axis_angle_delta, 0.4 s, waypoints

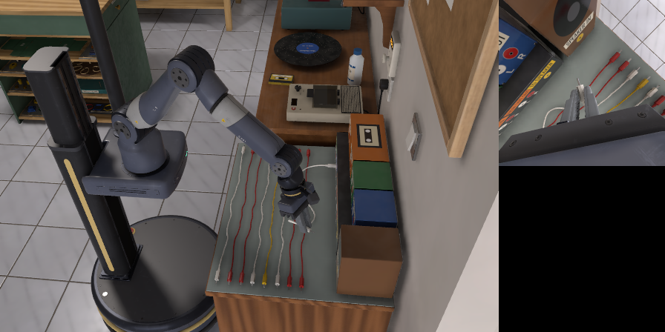R 608 -250 115, 26 -16 -95, -51 -86 0, 12. Base. Camera 614 -1123 1154, -13 72 -68, 99 13 -5

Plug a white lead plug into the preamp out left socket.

position: 3.7 6.6 2.1; rotation: 0.00 -0.01 1.00 29.2; gripper: 0.0
base: 0.0 0.0 0.0
